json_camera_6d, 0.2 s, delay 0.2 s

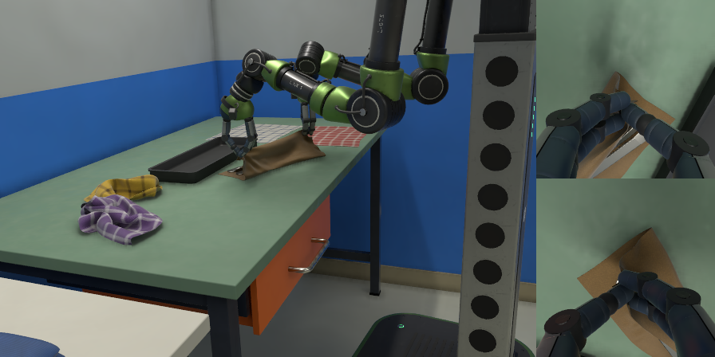R 122 -152 1628, 5 96 28, 16 27 -95, 0, tips 0 -1 144, 12 2 147, -12 8 146. L -76 -75 1411, 6 96 28, -98 0 19, 0, tips 0 5 146, 12 -5 147, -12 -7 147. Base. Camera 1204, -5 -96 -28
{"right": {"position": [0.122, -0.152, 1.628], "rotation": [0.986, -0.096, 0.136, 0.158, 0.270, -0.950], "gripper": 0.000, "thumb": [0.000, -0.001, 0.144], "index": [0.012, 0.002, 0.147], "middle": [-0.012, 0.008, 0.146]}, "left": {"position": [-0.076, -0.075, 1.411], "rotation": [-0.185, 0.287, -0.940, -0.981, 0.000, 0.193], "gripper": 0.000, "thumb": [0.000, 0.005, 0.146], "index": [0.012, -0.005, 0.147], "middle": [-0.012, -0.007, 0.147]}, "base": [0.000, 0.000, 0.000]}

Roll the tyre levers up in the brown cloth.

{"right": {"position": [0.134, -0.153, 1.617], "rotation": [0.982, -0.103, 0.161, 0.184, 0.284, -0.941], "gripper": 0.000, "thumb": [0.000, 0.008, 0.139], "index": [0.012, -0.009, 0.142], "middle": [-0.012, 0.001, 0.143]}, "left": {"position": [-0.068, -0.076, 1.400], "rotation": [-0.195, 0.284, -0.939, -0.980, -0.021, 0.197], "gripper": 0.000, "thumb": [0.000, -0.012, 0.137], "index": [0.012, 0.009, 0.140], "middle": [-0.012, 0.005, 0.141]}, "base": [0.000, 0.000, 0.000]}
